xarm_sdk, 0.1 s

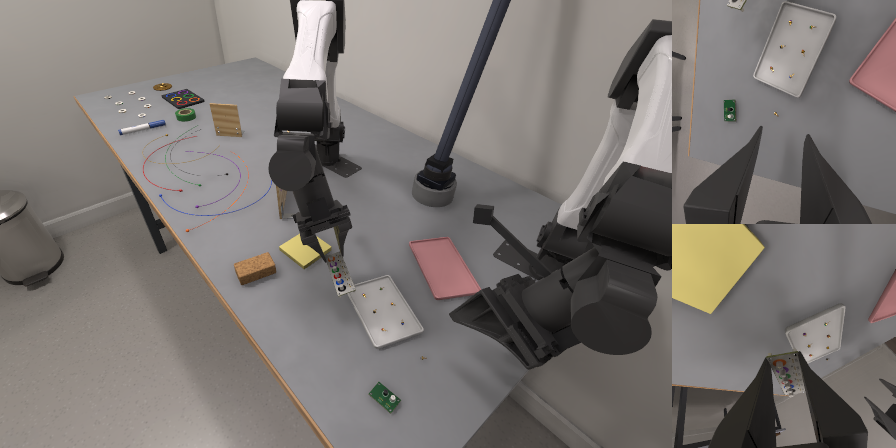R 365 9 69, 9 52 -85, -83 50 22, 29. L 339 248 102, 27 -40 -87, -91 19 -37, 43. Camera 697 325 533, -56 -51 -65, -69 73 1
right.set_servo_cartesian([365.2, 9.4, 69.3, 165.2, 28.6, -128.3])
right.set_gripper_position(326)
left.set_servo_cartesian([339.1, 247.5, 102.5, -157.0, -18.4, -109.6])
left.set_gripper_position(487)

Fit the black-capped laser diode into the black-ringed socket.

right.set_servo_cartesian([318.0, -8.5, 80.9, 157.7, 29.5, -133.4])
right.set_gripper_position(212)
left.set_servo_cartesian([348.7, 219.2, 98.8, -161.1, -12.1, -123.7])
left.set_gripper_position(372)
